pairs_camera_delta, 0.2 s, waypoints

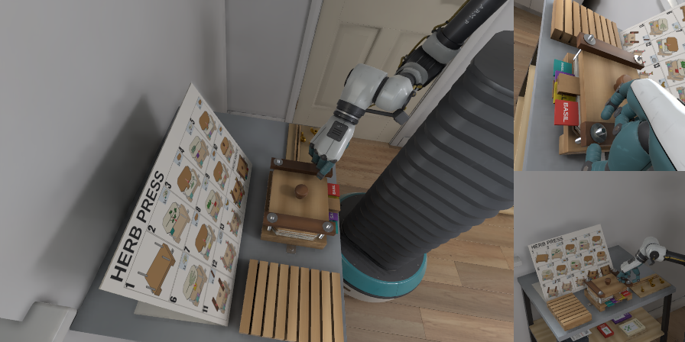R 177 -2 656, -6 60 79, -57 63 -53, 20, tips 17 22 108, 17 71 108, 7 45 64, -10 42 57, -22 41 51. Base. Camera 608, 8 -59 -80

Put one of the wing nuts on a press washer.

position x=+0 y=+0 z=+0 grip=+8 thumb thumb_x=-1 thumb_y=-5 thumb_z=-1 index index_x=+0 index_y=+7 index_z=+0 middle middle_x=+0 middle_y=-1 middle_z=+8 ring ring_x=+0 ring_y=-2 ring_z=+7 little little_x=+0 little_y=-1 little_z=+4 | base forward=+0 left=+0 turn_left=+0.0
